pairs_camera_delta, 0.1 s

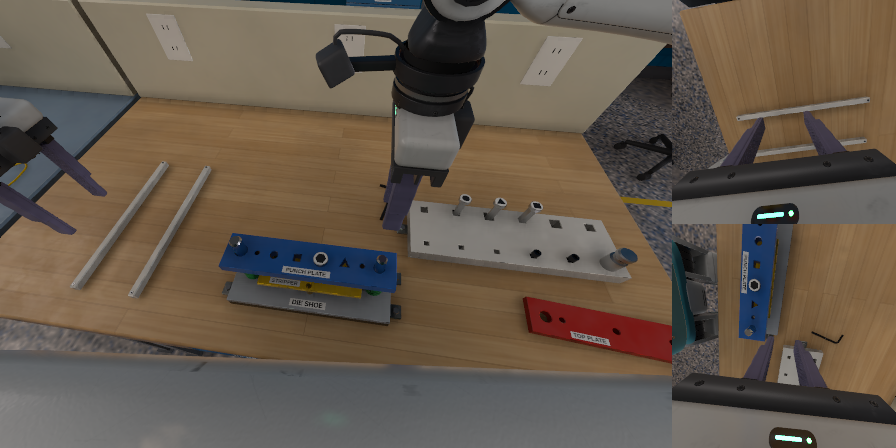R 82 -22 371, 0 56 83, 13 -82 55, 38. L -449 -28 454, 0 56 83, 14 -82 55, 73. Camera 449, 0 -56 -83

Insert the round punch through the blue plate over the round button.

R: position x=+52 y=-15 z=+26 rotation rx=+0.1 ry=+0.4 rz=-0.2 | L: position x=+0 y=+0 z=+0 rotation rx=+0.0 ry=-0.1 rz=+0.0
